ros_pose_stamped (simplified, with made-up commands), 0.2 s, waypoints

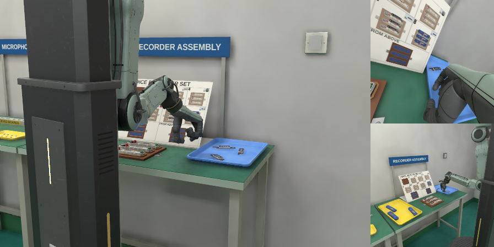R 462 91 54, 4 0 -100, 96 -28 4, 14, tips 22 33 128, 23 80 130, 8 53 89, -13 49 79. Base. Camera -623 -744 399, 77 60 -19, 62 -79 1
pose: {position: {x: 0.4619, y: 0.0907, z: 0.0539}, orientation: {x: 0.798, y: 0.602, z: 0.014, w: 0.014}}
gripper: {position: 0.0143}
thumb: {thumb_x: 0.0221, thumb_y: 0.0331, thumb_z: 0.1285}
index: {index_x: 0.0230, index_y: 0.0803, index_z: 0.1301}
middle: {middle_x: 0.0081, middle_y: 0.0526, middle_z: 0.0891}
ring: {ring_x: -0.0133, ring_y: 0.0487, ring_z: 0.0795}
base: {forward: 0.0000, left: 0.0000, turn_left: 0.000}

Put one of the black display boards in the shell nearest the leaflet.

pose: {position: {x: 0.4855, y: 0.0356, z: 0.0528}, orientation: {x: 0.829, y: 0.559, z: 0.015, w: 0.019}}
gripper: {position: 0.0140}
thumb: {thumb_x: 0.0221, thumb_y: 0.0329, thumb_z: 0.1285}
index: {index_x: 0.0229, index_y: 0.0802, index_z: 0.1301}
middle: {middle_x: 0.0081, middle_y: 0.0525, middle_z: 0.0890}
ring: {ring_x: -0.0133, ring_y: 0.0487, ring_z: 0.0796}
